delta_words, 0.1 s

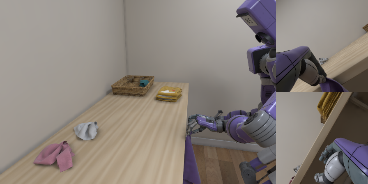R 370 585 1160, -77 -12 -62, -63 0 78, 36, tips 15 22 124, 21 73 125, 4 72 125, -12 73 122. L 261 504 869, -68 71 20, 68 71 -20, 0, tips 10 -37 125, 18 -46 124, 5 -50 126, -13 -47 122. Base. Camera 1333, -1 30 95, 100 3 0

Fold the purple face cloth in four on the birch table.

R right 0 open 1t500500500 L right 0 open 1t507475490i502510496m500509495 B500500500
